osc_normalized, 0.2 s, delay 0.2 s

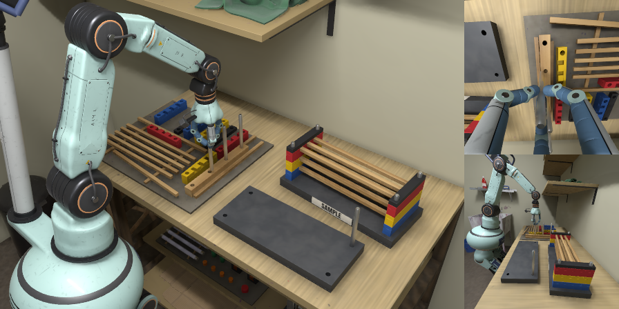R 384 -17 164, 0 0 -100, 51 86 0, 8, tips 0 -12 145, 10 6 145, -10 6 145. Base. Camera -426 -884 1033, 57 55 -61, 67 -74 -4

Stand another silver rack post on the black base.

[-0.055, -0.288, -0.003, 0.002, 0.004, -0.034, 1.00, 0.000, 0.000, 0.000, 0.000, 0.000, 0.000, 0.000, 0.000, 0.000, 0.000, 0.000, 0.000]
